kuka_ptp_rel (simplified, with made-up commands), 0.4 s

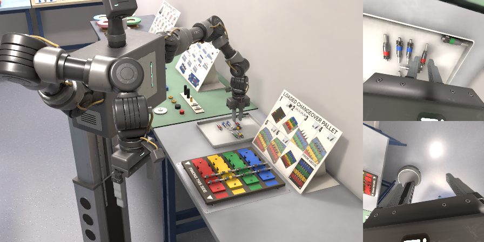R joints -26 135 29 107 -72 36 134, 451 -446 462, 0 0 -100, 0 -100 0, 110. L joints 66 91 -120 85 -36 4 47, 217 697 41, 0 0 -100, 64 77 0, 24. Torso joints 931. Base. Camera 977 -1086 1107, -46 74 -49, 85 52 -1

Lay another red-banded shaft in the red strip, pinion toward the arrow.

R: PTP_REL {A1 0.11, A2 -0.07, A3 0.00, A4 0.14, A5 -0.04, A6 -0.03, A7 0.06}
L: PTP_REL {A1 -3.07, A2 -3.00, A3 -2.06, A4 -2.74, A5 5.10, A6 1.26, A7 2.17}
